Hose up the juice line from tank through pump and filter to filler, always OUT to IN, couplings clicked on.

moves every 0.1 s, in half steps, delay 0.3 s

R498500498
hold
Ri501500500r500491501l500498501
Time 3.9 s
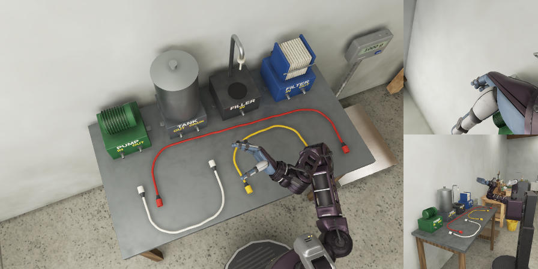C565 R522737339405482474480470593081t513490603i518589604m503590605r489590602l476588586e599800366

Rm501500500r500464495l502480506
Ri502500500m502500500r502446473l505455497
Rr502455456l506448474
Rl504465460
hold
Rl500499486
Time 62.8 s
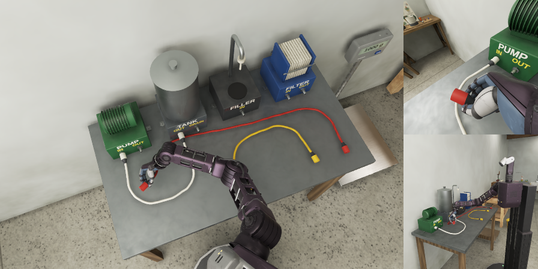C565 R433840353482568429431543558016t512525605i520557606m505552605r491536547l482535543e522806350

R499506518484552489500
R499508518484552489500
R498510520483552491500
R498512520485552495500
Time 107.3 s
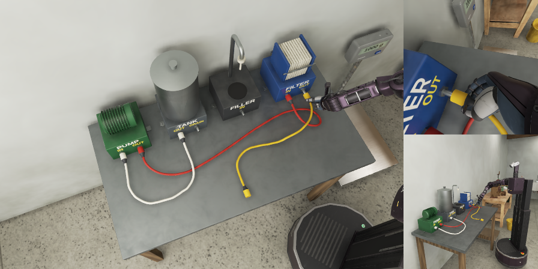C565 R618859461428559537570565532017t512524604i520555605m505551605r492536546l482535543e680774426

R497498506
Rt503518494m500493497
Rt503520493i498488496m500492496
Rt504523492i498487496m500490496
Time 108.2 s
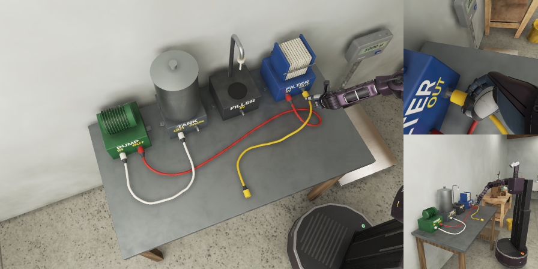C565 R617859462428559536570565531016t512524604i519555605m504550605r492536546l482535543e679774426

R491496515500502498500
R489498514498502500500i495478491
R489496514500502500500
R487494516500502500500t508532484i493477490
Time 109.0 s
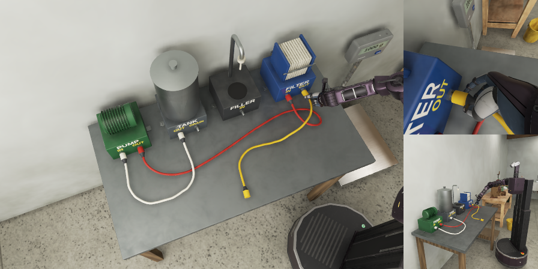C565 R616859465430561537572564527013t508527603i524555605m500549604r492536546l482535543e676775425

R485496524502500502500
Rt510531485m505483491
hold
R489498516502500500500
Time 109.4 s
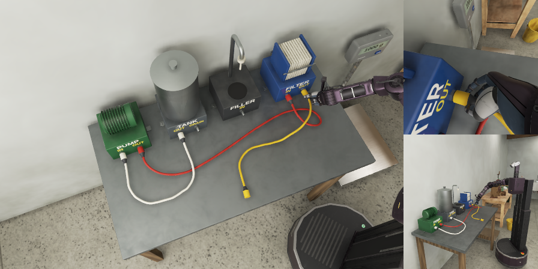C565 R615859466431561538572564527013t507528602i521558605m499551605r492536546l482535543e675775425

hold
R490496519
hold
R494498511
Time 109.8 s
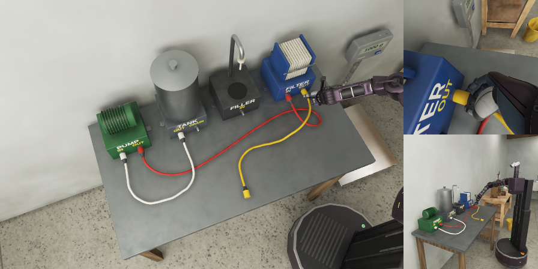C565 R615859466431562538572564526014t508529603i521558605m502552606r492536546l482535543e674775425

R498500500
R501500494
R501500492
R501500492
Rt505530484
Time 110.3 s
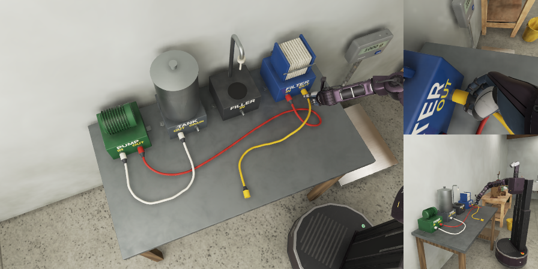C565 R615859465431561538572565527014t510528603i521558606m503551606r492536546l482535543e676775425

Rt503523490i497482495m501488493
Ri497483495
hold
Rt501511496i497492498m501494497
R501498496t499500500i499500500m500501500
Rt500498500i499503500m500503500
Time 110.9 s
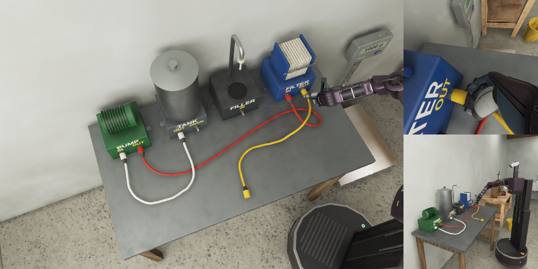C565 R615859465431561539572564527015t512527603i522559606m503551606r492536546l482535543e676775425

Rt499496500i500504500m499504500
Rt500486500i500512499m500515499r500499501l500500501
Rt501483501i498514499m501519499r500498505l501498504
R507488493t501487501i498507500m502513500r500499504l500499503
R517472485i498499500m502505500r500499506l501498505
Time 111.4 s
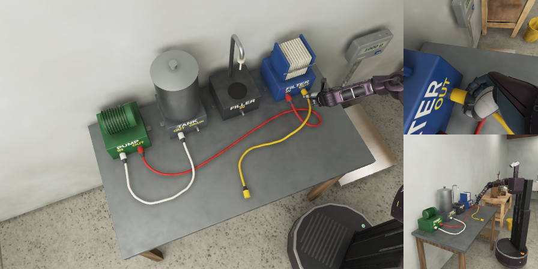C565 R615859464431561538572564527031t511519604i522567606m503560606r492535547l481535543e676775425

R529452473
R537434462498500500500t501500500r500499504l501499503
R535436455
R526450458l500500501
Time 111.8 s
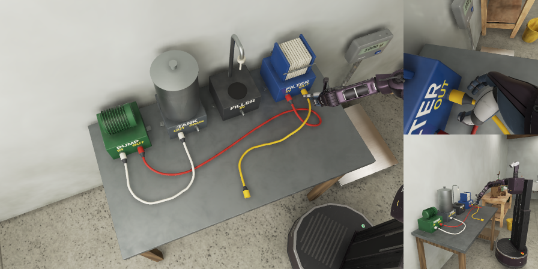C565 R620852461431561538572564527047t512510604i520569605m505569606r492534553l482533549e681771427

R514470470
hold
hold
hold
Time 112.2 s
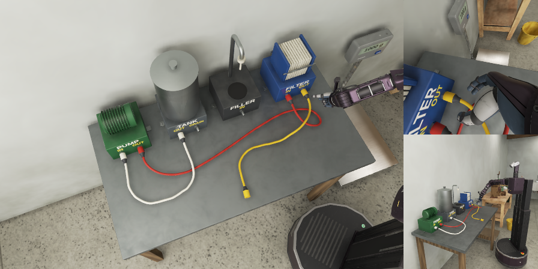C565 R625843454431561538572564527046t513510604i520569605m505569606r492533555l482533550e691765428

hold
B503504500
B510513500
B519525500
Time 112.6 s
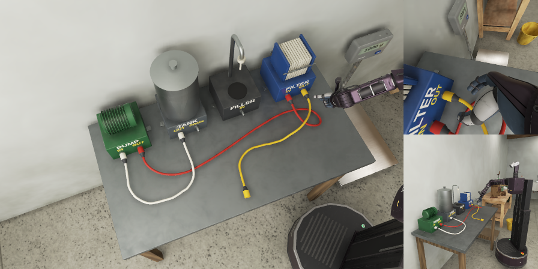C565 R624844454431561538572564527046t513510604i520569605m505569606r492533555l482533550e691765428

B527536500
B532543500
B535547500
B535547501
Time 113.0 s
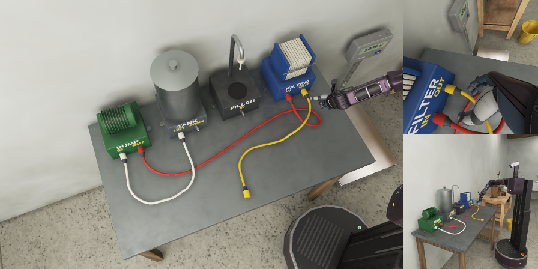C565 R614843450430561538571565527046t513510604i520569605m505569606r492533555l482533550e680765424

B532543501
B527536500
B520526500
B511514500
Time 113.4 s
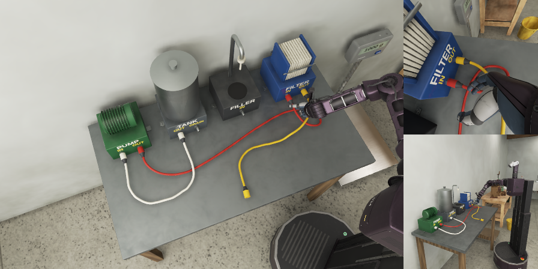C565 R587844439431562538572564527046t513510604i520569605m505569606r492533555l482533550e658765415

hold
hold
hold
hold
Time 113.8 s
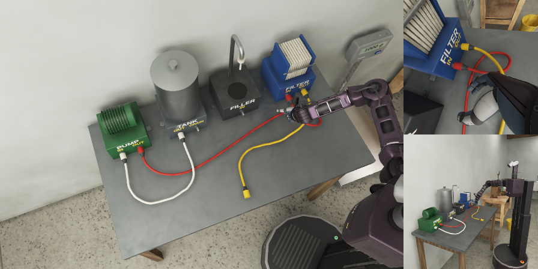C565 R581844437431562538572564527046t513510604i520569605m505569606r492533555l482533550e649765411

hold
hold
hold
hold
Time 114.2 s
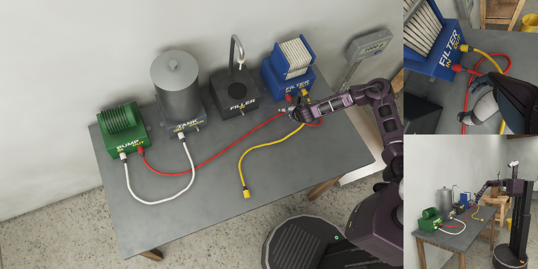C565 R582844437431562538572564527046t513510604i520569605m505569606r492533555l482533550e649765411

R501496496497506504500
R499490492495512505500
R498486487492520509500
R497482483487528514500
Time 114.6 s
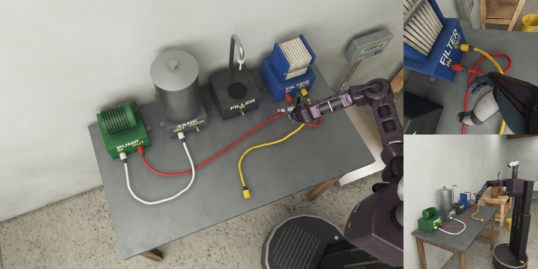C565 R582843437431561539571566524046t513510604i520569605m505569606r492533555l482533550e649765411

R494480479483538517500
R491478472480544519500
R486478467478546520500
R482482464478546520500
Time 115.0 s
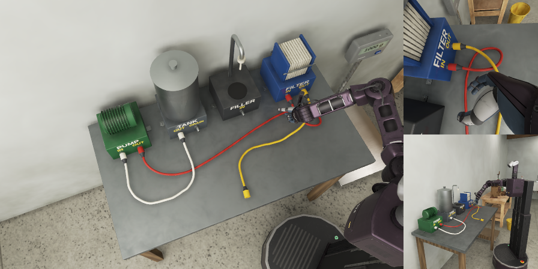C565 R582840434435559548567574501046t513510604i520569605m505569606r492533555l482533550e650765411

R479484462476546518500
R475488459475546516500
R473490457473546515500
R472492454473546513500
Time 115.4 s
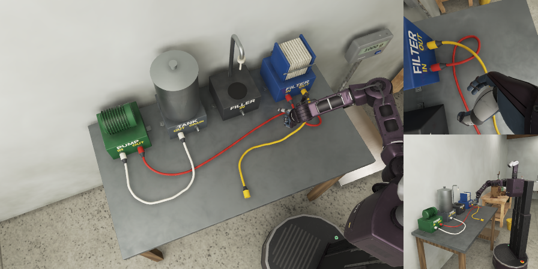C565 R579836428443559557554580472046t513510604i520569605m505569606r492533555l482533550e648765412

R468492453474546511500
R466494453472546511500
R466498451470544511500e468500498
R466500451470544509500e470504497
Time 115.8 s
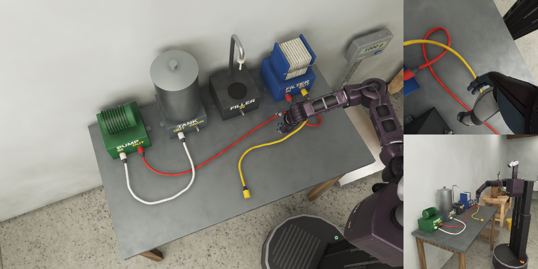C565 R573835419458566562531575442046t513510604i520569605m505569606r492533555l482533550e643765411

R464500451470544507500e472510495
R464502451469544504500e469510494
R464504451467544504500
R464504453467544502500
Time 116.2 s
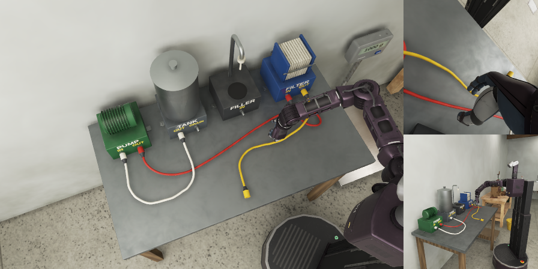C565 R566835407475579557500558419046t513510604i520569605m505569606r492533555l482533550e636767410

R464506453467544502500
R464506453465544500500
R466508453464542497500
R465510457464540497500
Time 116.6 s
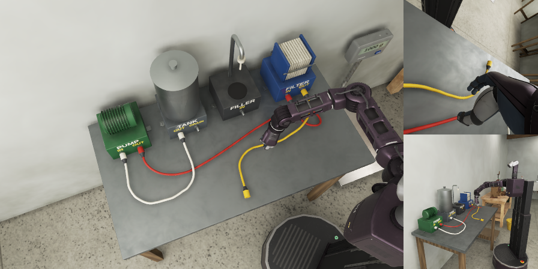C565 R559837399489589544476540412046t513510604i520569605m505569606r492533555l482533550e630769409

R467512457464540495500
R469514458462540495500
R469514460463540493500
R470516462463540491500
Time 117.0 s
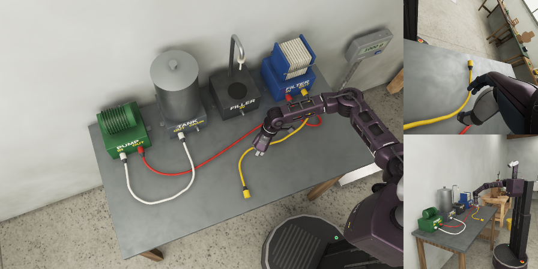C565 R552839388503599517447516417046t513510604i520569605m505569606r492533555l482533550e625774406

R472516462461538491500
R474516465461536491500
R476518467461536489500e487530481
R477520467459536489500e487530481
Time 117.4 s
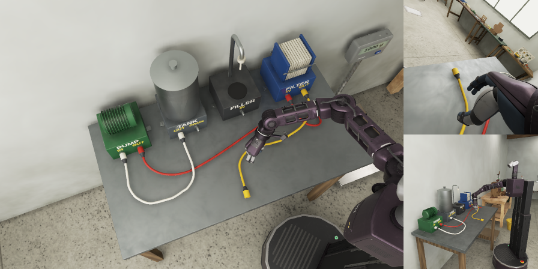C565 R546843380510599490428500431046t513510604i520569605m505569606r492533555l482533550e621781403

R479522470460534487500
R483522470460534487500
R484520475460532487500
R486522475462530487500
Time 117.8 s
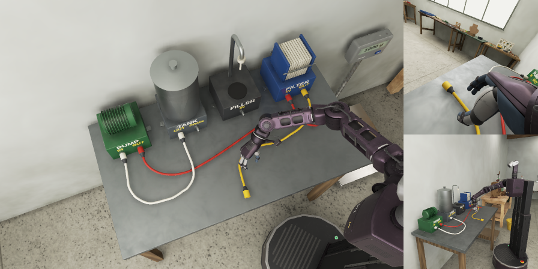C565 R541847372513589456411491456046t513510604i520569605m505569606r492533555l482533550e617788399

R485530469470522488500
R486536467479514492500
R489536470491508496500
R494530479
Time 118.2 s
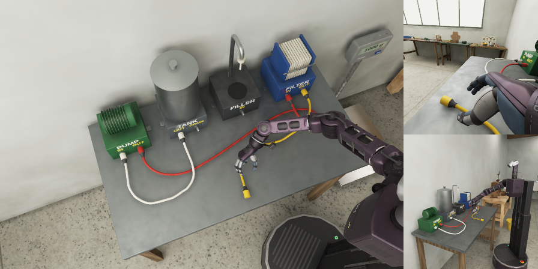C565 R538852366510573433403491476046t513510604i520569605m505569606r492533555l482533550e616796393

R498516487
hold
hold
hold
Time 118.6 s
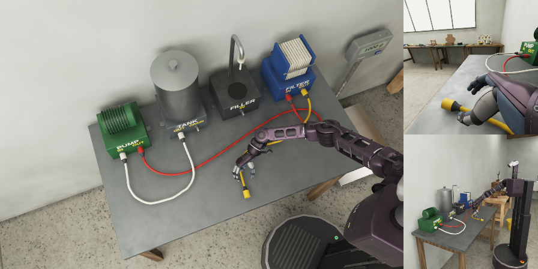C565 R537857362509572431403491479046t513510604i520569605m505569606r492533555l482533550e613800388

R501510486t500503500i500498500m500498500
R503520474t501513499i500494500m500494499r500501499l500500499
R504530466t500505500i500498500m500497500r500500501l500500501
R505532464t501515497i499492499m500492498r500500499l500500499
R502530466t499496500i500499500m500499500r500500501l500500501
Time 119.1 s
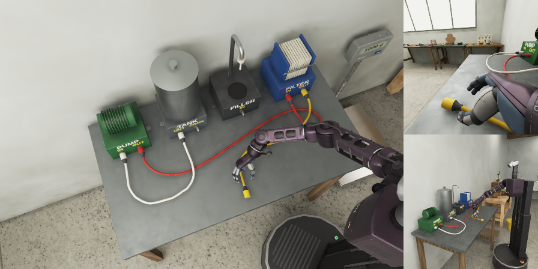C565 R537859360509572431403491479041t513513604i520567605m505567605r492534555l482533550e613802387

R503526470t499502500i500495500m500495500
R502520478t499500501i501496500m500497501
R503514482t500502501i500495500
R502508488t500502500i500495500m500495500
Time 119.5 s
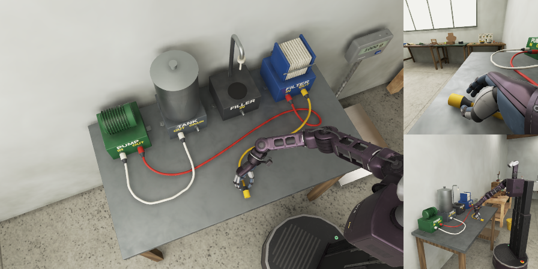C565 R537866353509572431403491479030t513519604i520562605m505562605r492534555l482533550e613806384

Rt500503500i500496500m500495500
Rt500504500i500499500
Rt500499500i500501500m500495500
Rm500495500
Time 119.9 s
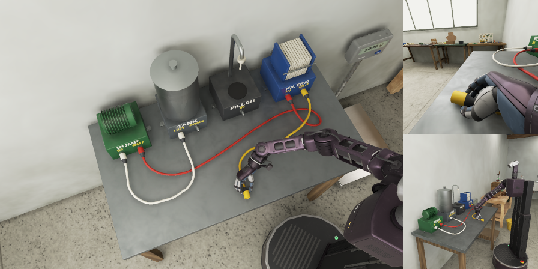C565 R537867351508572431403491479023t512521604i520557605m505557605r492534555l482533550e613807382

R502502498m500495500
R502490498m499495500
R502474498m499494500e508482524
R500452498t500501500i500499500m500499500e512470537
R500438498t501510498i499495499m500496498r500500499l500500499e515464539
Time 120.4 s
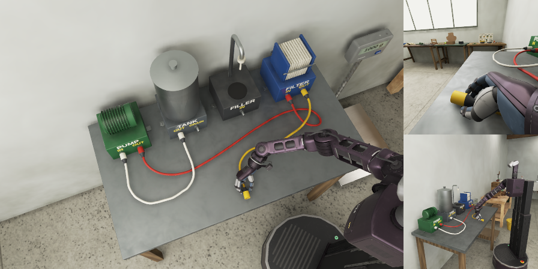C565 R538867351509572431403491479023t512520604i520558605m506553606r492534555l482533550e613807383

R500432498t501515496i499492498m500495496r500500497l501500498e516464537
R500438498t502517496i499492498m499493496e512466533
R503456496t501518495i499491498m499492496l501500498e508474522
R500470498t502518494i499490497m499491496r500500498l501500498
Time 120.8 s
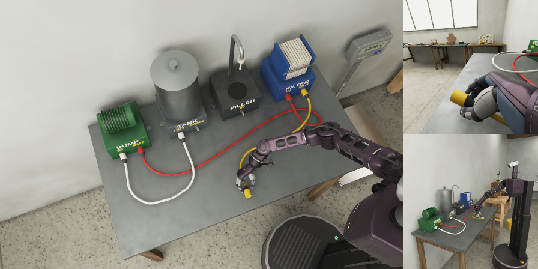C565 R538855351509572431403491479019t513522604i520556605m505551605r492534555l482533549e616800391

R500484498t502519494i499488497m500490496r500500498
Rr500500498l500500498
Rm500490496r500500498l500500498
hold
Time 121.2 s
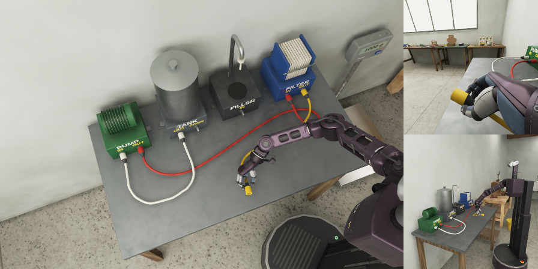C565 R538849351509572431403491479017t513524604i520556605m504551605r492534552l483533547e617796394

Rt502519494r499500498l500500498
hold
hold
R499500496r500501499l500501499
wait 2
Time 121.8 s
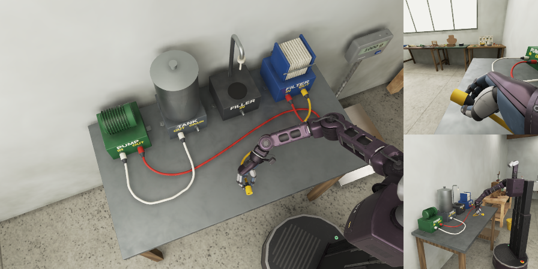C565 R538849351509572431403491479017t512523604i521555605m505550605r492534549l482533544e617796394

hold
Rr500501499l500501499
R501498496
R501496494500502498500
R502494490501504494500e506500503
R502494488503506492500e508502503
R502492488503508492500e509502504
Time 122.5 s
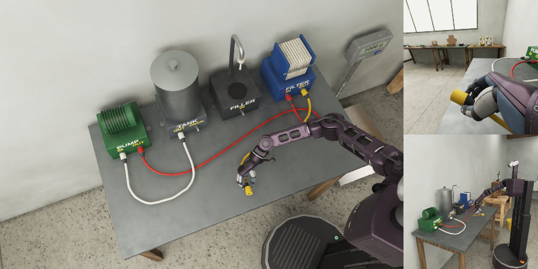C565 R538849351509572431403492479017t512523604i521555605m505550605r492535547l482535543e617796394

R503490486502510490500e509502504
R503490486502512488500e509502504
R502490488503516486500e509502504
R502490490503518484500e510502502
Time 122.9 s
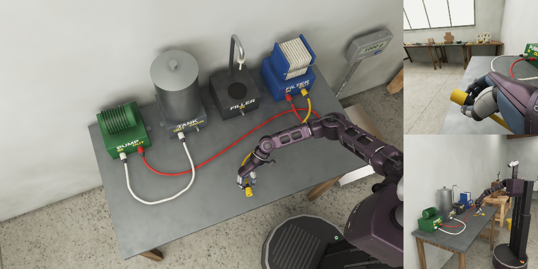C565 R538847349510572431401498484017t512523604i521555605m505550605r492535547l482535543e618796395

R499490492501522482500e510506500
R499490494499526482500e511510498
R498492498500532480500e511514496
R495492505498538475500e512518492
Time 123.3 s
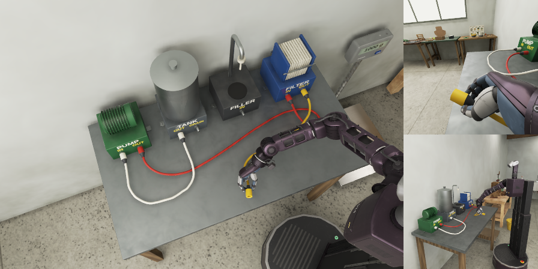C565 R538845347509572431400510497017t512523604i521555605m505550605r492535547l482535543e620797395

R492492513495548471500e511524486
R490492523492558468500e510528481
R488494534488570467500e510530479
R487496550482582466500e510534477
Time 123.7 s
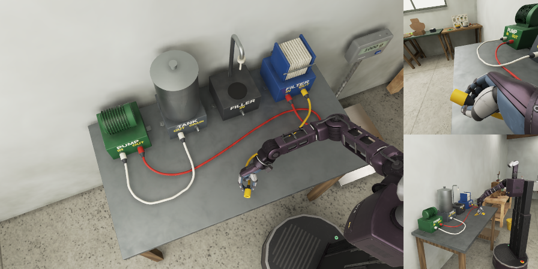C565 R537844348504571429405524519017t512523604i521555605m505551605r492535547l482535543e623801393

R486496567476592467500t504523492i497487495m500489495r500501499e509536473
R489498581471600472500t504525490i497486495m500488494e511534474
R497498595467604480500t504527489i497484495m499487494e517532475
R507498607464606485500i498485495e522530478
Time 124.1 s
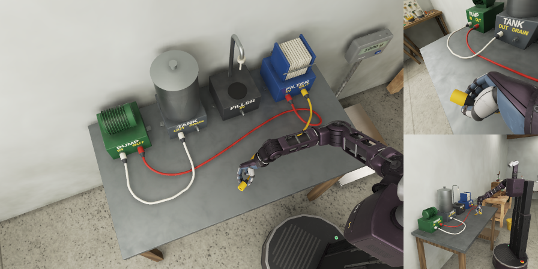C565 R534843357481564426435549558017t512523604i521555605m505551605r492535547l482535543e625807388

R517496609465604494500t504527489e524526480
R525494606469598501500i498484494e526522482
R534494604475594506500
R539494597479586506500
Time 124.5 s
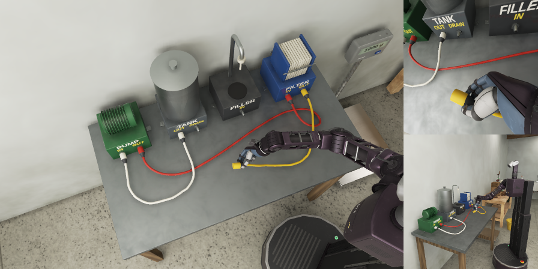C565 R533842381433551446501573568016t512524604i519556605m504550605r492536547l482535543e629814384

R540492583482576509500
R540490570486566510500
R538492560490556508500
R534492547495544507500e515506497
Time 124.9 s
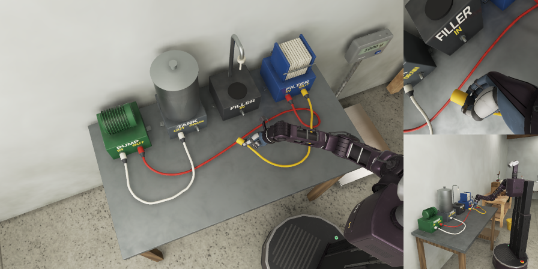C565 R540840403410542488533584543016t512524604i519556605m504550605r492536547l482535543e634817381

R526494533497534506500e512504500
R520496522497524504500
R510498510500514502500
hold
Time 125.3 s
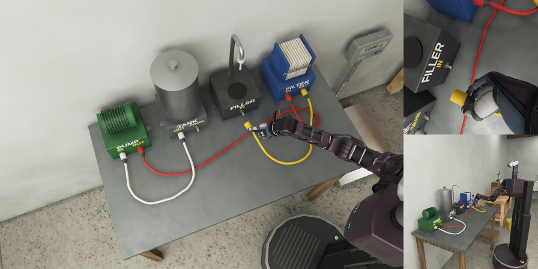C565 R547839416409537517540588526016t512524604i519556605m504550605r492536547l482535543e638819379

R498498498500500500500
hold
hold
R497514504503500496500
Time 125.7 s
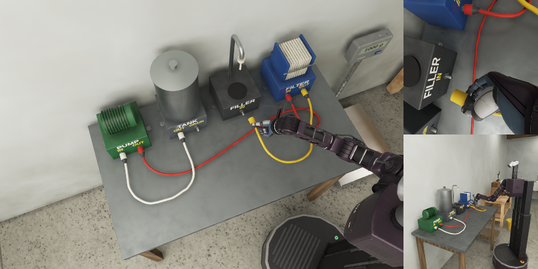C565 R548839417409536523541588523016t512524604i519556605m504550605r492536547l482535543e638820379

R496534509504502491500
R493560517507504485500
R489576524510504481500
R486574530509502483500e455504478
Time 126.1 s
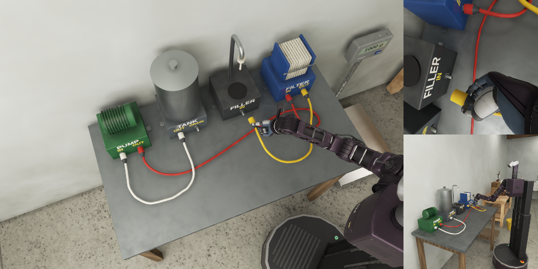C565 R548842418411538523543587524016t512524604i519556605m504550605r492536547l482535543e637820379

R486558532506502487500t503526490e450504473
R489538526504502491500e460498485
R492518523e474490499
R497506514
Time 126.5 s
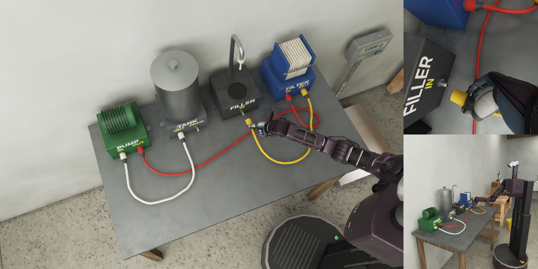C565 R546855424415546527552581527016t512524604i519556605m504550605r492536547l482535543e628820375

hold
hold
hold
R500498498
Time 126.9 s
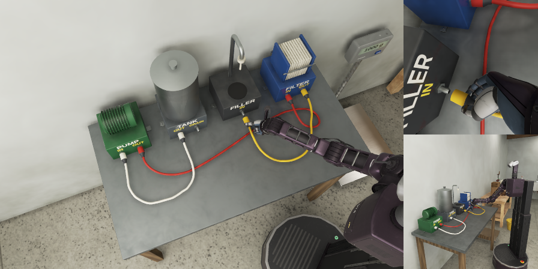C565 R544860429417548528555579528016t512524604i519555605m504550605r492536547l482535543e625819375

R499498504
R499498508
R497498508
R497498508
R497498508
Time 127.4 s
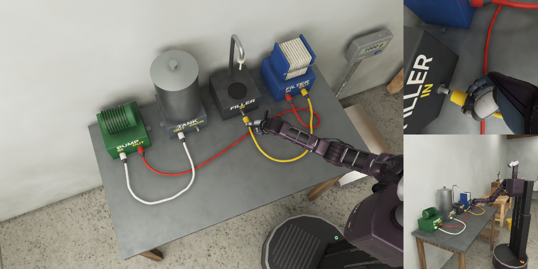C565 R544860429417548528555579528016t512524604i519555605m504550605r492536547l482535543e624818375

R496498509
R496498509t502526489
R496498509
R496498509
